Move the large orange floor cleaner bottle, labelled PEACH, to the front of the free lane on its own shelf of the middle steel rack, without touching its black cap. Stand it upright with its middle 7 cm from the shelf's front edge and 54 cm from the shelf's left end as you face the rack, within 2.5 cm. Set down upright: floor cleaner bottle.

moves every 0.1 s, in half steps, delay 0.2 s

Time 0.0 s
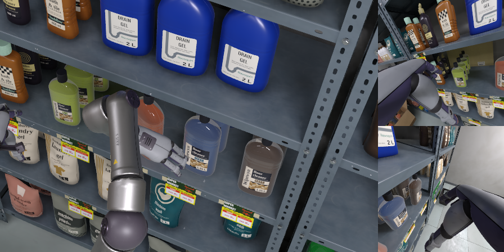C551 R504837496514593534591502459106t516488636i528615637m505616638r482616634 L409840507525590536524531408106t517512636i528385637m505384638r482384634

hold
Rt500498500i500503499m500501500
Rt500491496i501512494m500507496r500503498
Rt500482490i502520488m500514491r499512493
Rt502477485i503523482m500521485r498520487
Rt503481484i502518483m500519484r498520485
Rr498517485
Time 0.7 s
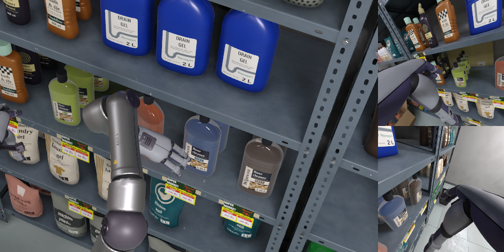C551 R504837496514593534591502459106t516478631i530626632m505623634r482620631 L409840507525590536524531408106t517512636i528385637m505384638r482384634

Rt498495495m500509492
Rt498498498r499506494
Rt498500499i500499501m500501499r500499500
R491508507503500499500t499503502i499494505m500494505r501495505 L485500499
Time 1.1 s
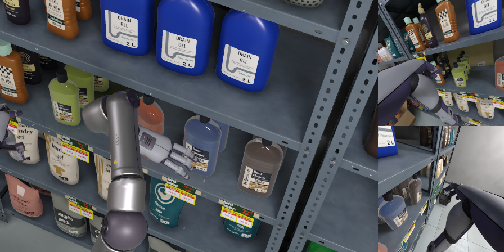C551 R504837496514593534591502459106t519460616i532644615m506643618r479643613 L409840507525590536524531408106t517512636i528385637m506384638r482384634

R476520519506502496500m500494505 L462500498
R458534531512504492500t500504503i499495504m500496504r500496504 L439500498
R449544538518506488500t500505504i500497502m500499500 L428502498
R445548543525508486500t500502501i500499501m500499501 L424500497
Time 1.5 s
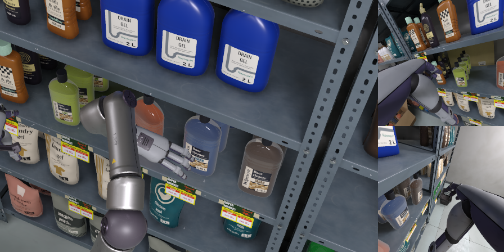C551 R502839498515592536591501459106t516461617i531640619m506640620r480641616 L405840507525590536524531408106t517512636i528385637m505384638r482384634

R442552546527510485500t500504502i500498501m500498501 L427500495
R443554549530510484500t500510506i500494504m500495503 L435500496
R449552549531510482500t500501501i500501500m500501500 L448500497
R453552550531510482500t500496498 L464500499
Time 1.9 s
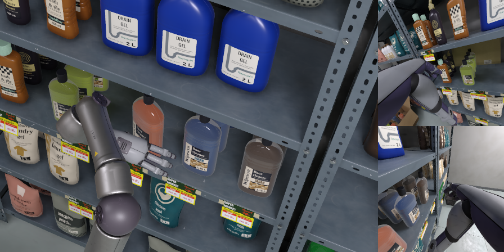C551 R490849508527582550588499453106t517465620i531637621m505639621r480639618 L389840506525590537524531408106t517512636i528385637m505384638r482384634

R453554555531510482500
R460556560528512483500m500501500
R463558567528510483500
R476554568525508486500
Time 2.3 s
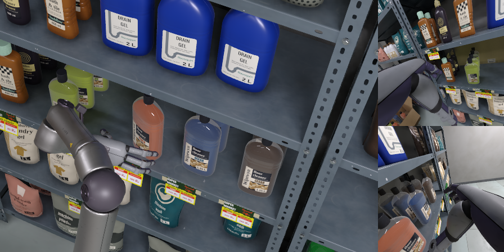C551 R480860519542565564584499446106t516465620i531638621m506639621r480639618 L381840505525590536524531408106t517512636i528385637m506384638r482384634

R491548563520506488500
R505536553514504492500
R514524542508502497500
R513514527
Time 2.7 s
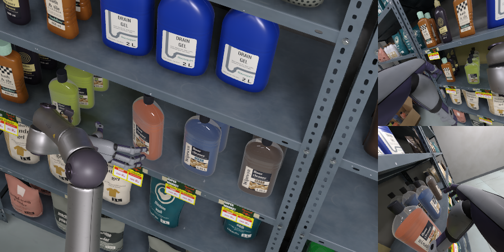C551 R476872535554546571580499440106t516464620i531638621m505639622r480639618 L381840506525590537524531408106t517512636i528385637m505384638r482384634

hold
R502500501
hold
hold
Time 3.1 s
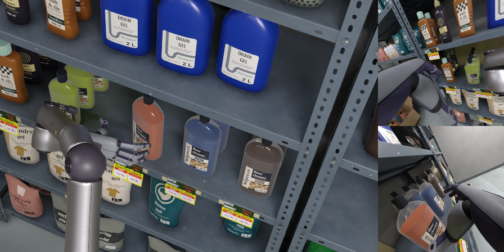C551 R478875540554544572580500439106t516464620i531638621m505639622r480639618 L381840506525590536524531408106t517512636i528385637m506384638r482384634

R507504509
R520512527
R531518542
R539516549500502500500
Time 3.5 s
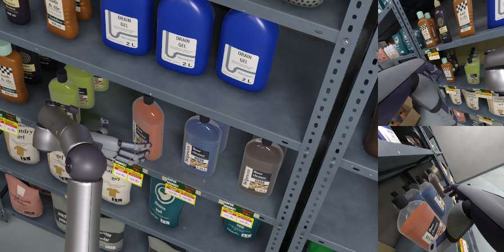C551 R479875541554544572580500439106t516464620i531638621m505639622r480639618 L381840506525590536524531408106t517512636i528385637m505384638r482384634

R542514553
R540510552
R536506546
R530502539
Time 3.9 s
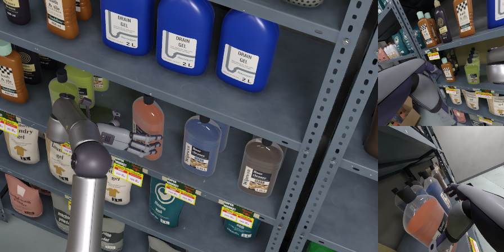C551 R488879554555544571579500439106t516464620i531638621m506639622r480639618 L381840506525590536524531408106t517512636i528385637m506384638r482384634

R523500530
R517500522
R510500512
hold
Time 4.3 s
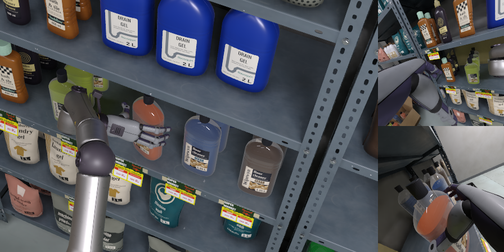C551 R494879561555544571579500439106t516464620i531638621m506639622r480639618 L381840506525590536524531408106t517512636i528385637m506384638r482384634

hold
R500500500t500501501m500498501
Rt500505505i499494505m500493505r501494505
Rt500512509i499488509m500488509r501488510
Rt500512508i499488509m500488509r501488509
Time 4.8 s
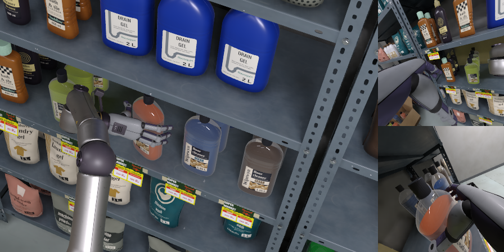C551 R494879561555544571579500439106t516466621i531637622m505637623r480637619 L381840506525590536524531408106t517512636i528385637m505384638r482384634

Rt500509505i499489508m500488508r501488508
Rt501498500i499490507m500488507r501488507
Rt500492494i499489506m500489505r501489506
Ri499494502m500489503r501489503
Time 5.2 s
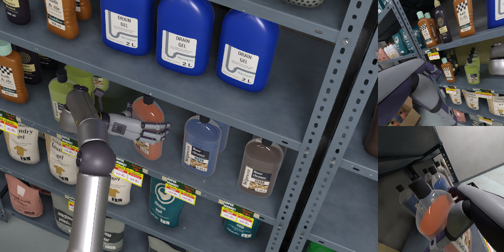C551 R494879561555544571579500439106t517476629i529622633m505621635r482621631 L381840506525590536524531408106t517512636i528385637m506384638r482384634

Ri500502498m500490501r501489501
Ri500503498r501489500
Rm500499500r500500501
Rt500510506i500493503m500496501r500500501
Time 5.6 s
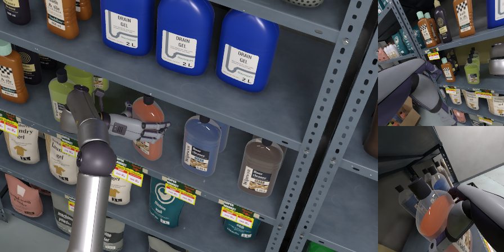C551 R494879561555544571579500439106t517467622i529620634m505610637r483610633 L382840506525590536524531408106t517512636i528385637m506384638r482384634

Rt501521511i499485505m500491501
Rt501529511i499480504m500487500r500495501
Rt502524507i499483503m500489500
Rt501525506i498478505m500481498r500496500
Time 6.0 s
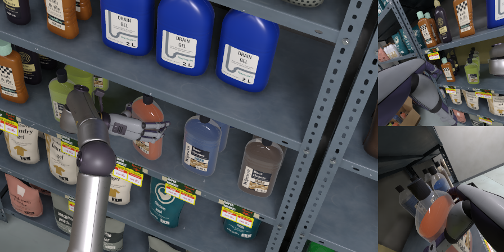C551 R494879561555544571579500439106t517484632i528611637m506605638r483609634 L382840506525590536524531408106t517512636i528385637m505384638r482384634

Rt500533504i498477504m500478498r500497500
Ri498477503r500497500
Ri498477502m500482498r500497500
Rt499532503i499477502r500497500
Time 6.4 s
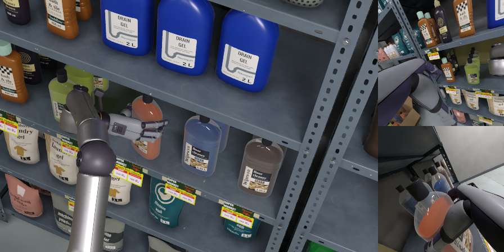C551 R494879561555544571579500439102t517486634i528608638m506602638r483605635 L381840506525590536524531408106t517512636i528385637m506384638r482384634

hold
L500500500
R503496499t498530502i499478502m500481497r500496500
R503488499
R502478501
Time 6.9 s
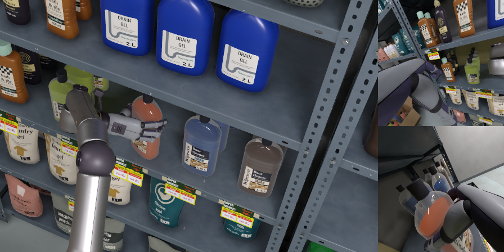C551 R494879561555544571579500439100t518488635i528608638m506602638r483604635 L381840506525590536524531408106t517512636i528385637m505384638r482384634

R502466501
R500468500t502527502i499478502r500494500
R499478497
hold
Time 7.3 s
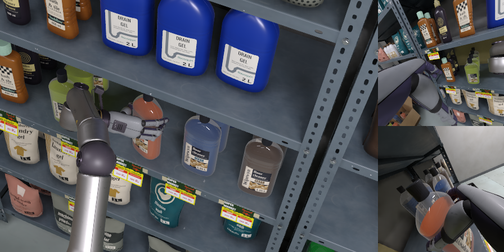C551 R494875561555544571579500439100t514489635i528608638m505603638r483605634 L381840506525590536524531408106t517512636i528385637m506384638r482384634

Rt504526502i499478502m500479498r500493501
R499494497
R489494502500496500500
R471494508500492500500t502525502i499479502r500494500
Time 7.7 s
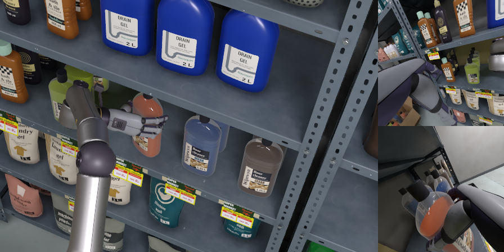C551 R494874561555544571579500439100t515489635i528608638m506603638r483605634 L381840506525590536524531408106t517512636i528385637m505384638r482384634

R456494515500484500500
R447496520502476501500
R442496523502470501500t503524502i499480502m500480498r500494501
R443496521502466501500
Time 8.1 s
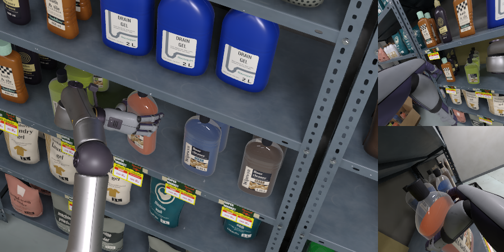C551 R487874564549543576584500446100t516489635i528608638m505603638r483605634 L381840506525590536524531408106t517512636i528385637m506384638r482384634

R443494521502464501500
R440494522502464501500t502523502i499480502r500494501
R440496522502468501500
R445498522502476501500
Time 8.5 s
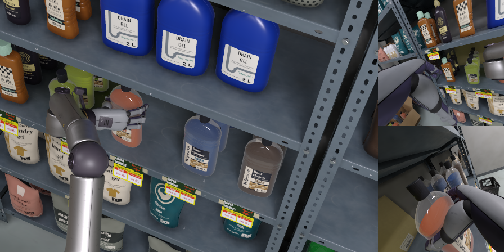C551 R474874570528542587595501469100t516489635i528608638m506603638r483605634 L381840506525590536524531408106t517512636i528385637m505384638r482384634

R452506518502484501500t502522502i499480502r500495500
R463514513499492502500t502521502i499481502r500495500
R480518507i499481502r500495500
R493516502i499481502r500494501
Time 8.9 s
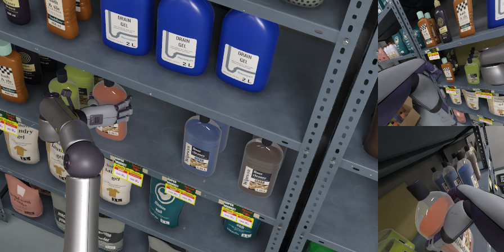C551 R462876574513540591599501485100t517489635i528608638m505603638r483605634 L381840506525590536524531408106t517512636i528385637m505384638r482384634

R501508498t502520502i499481502r500494501
R501502498500500500500
Ri499481502r499495501
Rt501519502i499481502r499495500
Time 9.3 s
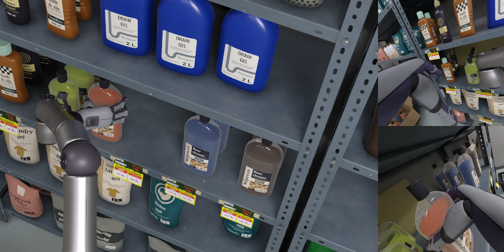C551 R460879575513541590599501485100t517489635i528608638m506603638r483605634 L381840506525590536524531408106t517512636i528385637m506384638r482384634

Rt500516502i500487502m500486499r500502500
Rt496487496i501513497m500515499r499512498
Rt496485494i502515495m500516498r499515497
Rt496485494i502515495m500516498r499515496
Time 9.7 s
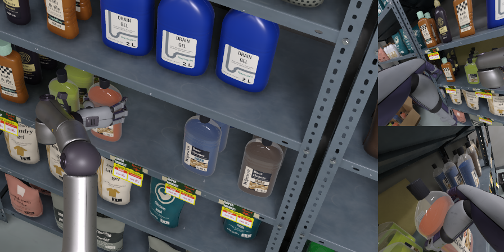C551 R460879575513541590599501485101t518489635i528609637m505604638r483606634 L381840506525590536524531408106t517512636i528385637m506384638r482384634

R502506501t497485491i502514493m500516496r499515495
Rt494490492i502514493m500514496r499511496
R500504500t492493493i501513492m500511497r499508497
Rt497499499i501507496m500507499r499506498
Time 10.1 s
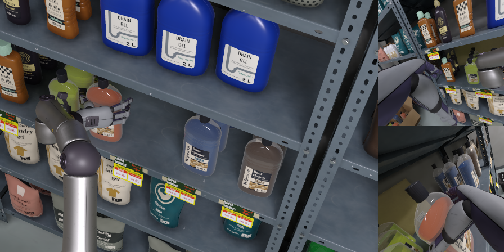C551 R460879575513541590599501485106t512468626i530629630m505625635r481626629 L381840506525590536524531408106t517512636i528385637m505384638r482384634

Rt503503503m500505499r499506498
Rt506504505m500505499r499506498
Rt505504504m500505499r499506497
Rt502502501m500505499
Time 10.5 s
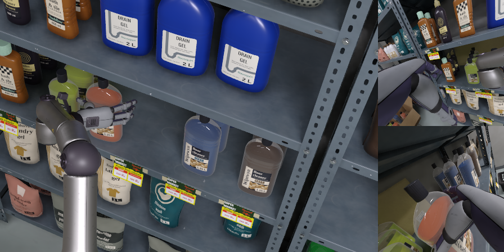C551 R460879575513541590599501485106t510466625i531639625m506635633r480635626 L381840506525590536524531408106t517512636i528385637m505384638r482384634

Rt499496498m500505499
Rt497494496m500505499
Rt493496496m500504499
Rt491497495
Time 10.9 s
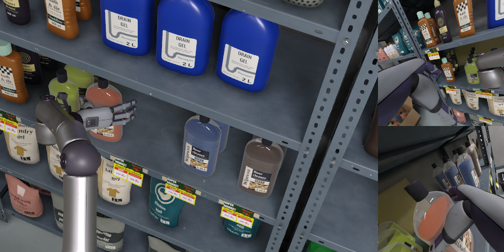C551 R460879575513541590599501485106t512472629i531639625m505641631r480640624 L381840506525590536524531408106t517512636i528385637m505384638r482384634

Rt497499498
R497494490t505501502
R495484474t509501504
R493476457t506502503
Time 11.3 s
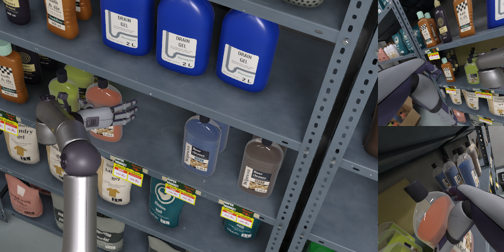C551 R460879575513541590599501485106t504469624i531639625m506645630r480640624 L381840506525590536524531408106t517512636i528385637m505384638r482384634

R492472443
R489472427
R487472411
R486476409
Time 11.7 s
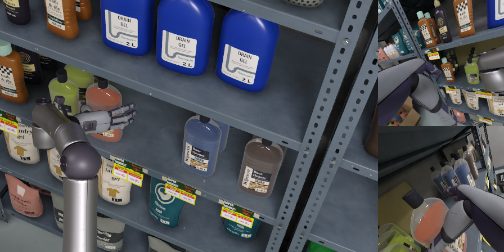C551 R459874565513541590599501485106t513474630i531639625m506645630r480640624 L381840506525590536524531408106t517512636i528385637m506384638r482384634

R486482413
R488488425
R492492437t500498499
R495496457
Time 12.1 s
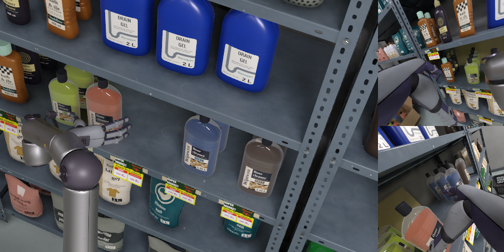C551 R456869547513541590599501485106t513473629i531639625m506645630r480640624 L381840506525590536524531408106t517512636i528385637m506384638r482384634

R498498482
R499500497500500500500 L500500500
hold
hold
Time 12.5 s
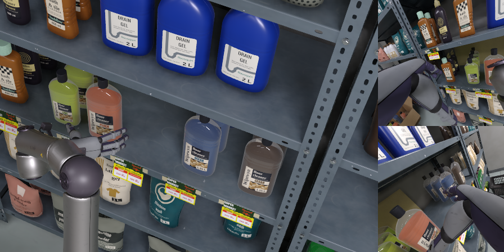C551 R455868538513541590599501485106t513473629i531639625m506645630r480640624 L381840506525590536524531408106t517512636i528385637m505384638r482384634

hold
hold
hold
hold
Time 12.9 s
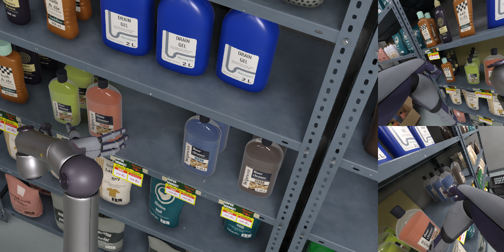C551 R455868538513541590599501485106t513473629i531639625m505645630r480640624 L381840505525590536524531408106t517512636i528385637m505384638r482384634

hold
hold
hold
hold
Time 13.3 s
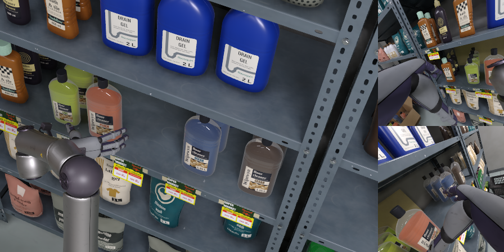C551 R455868538513541590599501485106t513473629i531639625m506645630r480640624 L381840505525590536524531408106t517512636i528385637m505384638r482384634

done
